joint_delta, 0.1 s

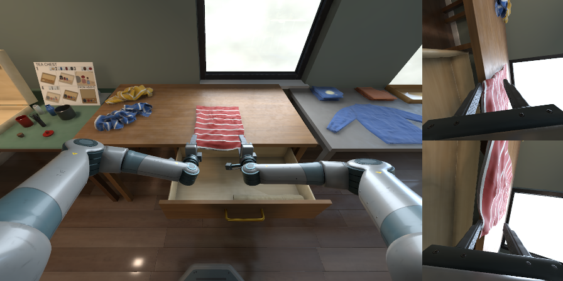R joints 59 35 -99 107 -19 -74 14, 720 -157 825, 95 0 -31, 31 0 95, 62. L joints 67 25 -111 103 -13 -82 22, 721 87 823, 95 0 -31, 31 0 95, 62. Torso joints 704. Base. Head 0 45. Camera 137 0 1432, 70 0 -71, 0 -100 0

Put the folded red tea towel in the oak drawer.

R498500499499498500501500 L499500499499499500502500 B500500500 E500499
